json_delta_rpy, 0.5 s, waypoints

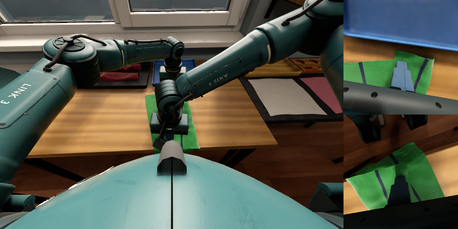R 322 6 16, 0 0 -100, 5 100 0, 0. L 582 -4 17, 8 0 -100, -4 -100 -1, 0. Base. Head 0 52. Camera 105 0 433, 62 0 -78, 0 -100 0

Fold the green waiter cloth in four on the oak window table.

{"right": {"position": {"x": 0.1, "y": 0.4, "z": 16.4}}, "left": {"position": {"x": 0.0, "y": 0.0, "z": 16.1}, "rotation": {"roll": 0.0, "pitch": 0.0, "yaw": 0.1}}, "base": {"forward": 0.1, "left": 0.0, "turn_left": 0.0}}
